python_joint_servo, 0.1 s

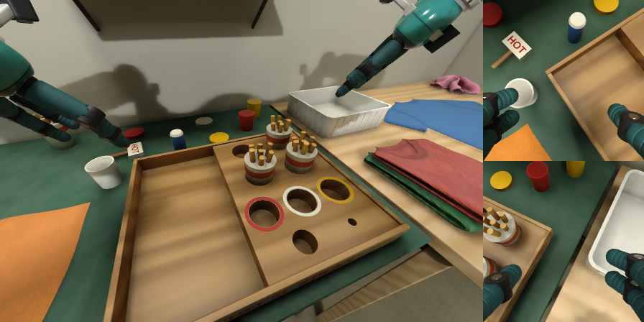R joints 53 99 -60 115 -87 39 -89, 460 -371 168, 46 27 -85, 50 -87 0, 79, tips 0 -49 146, 12 48 147, -12 48 147. L joints 64 55 -56 120 -119 75 -52, 459 102 146, 36 -26 -89, -60 -80 -1, 84, tips 0 51 145, 12 -50 146, -12 -50 147. Torso joints 485. Base. Head -20 40. Camera 188 -29 271, 72 -26 -64, -34 -94 0
right.servo_j([0.930, 1.729, -1.049, 2.002, -1.513, 0.676, -1.547])
right.gripper.move(0.079)
right.move_thumb(0.000, -0.049, 0.146)
right.move_index(0.012, 0.048, 0.147)
right.move_middle(-0.012, 0.048, 0.147)
left.servo_j([1.120, 0.965, -0.982, 2.089, -2.078, 1.304, -0.900])
left.gripper.move(0.084)
left.move_thumb(0.000, 0.051, 0.145)
left.move_index(0.012, -0.050, 0.146)
left.move_middle(-0.012, -0.050, 0.147)
torso.move(0.485)
base.move(0.000, 0.000, 0.000)
head.move(-0.350, 0.700)

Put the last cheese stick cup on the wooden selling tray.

right.servo_j([0.931, 1.728, -1.049, 2.001, -1.514, 0.677, -1.547])
right.gripper.move(0.080)
right.move_thumb(0.000, -0.048, 0.146)
right.move_index(0.012, 0.047, 0.147)
right.move_middle(-0.012, 0.047, 0.147)
left.servo_j([1.086, 1.043, -0.947, 2.023, -2.037, 1.242, -0.970])
left.gripper.move(0.085)
left.move_middle(-0.012, -0.051, 0.147)
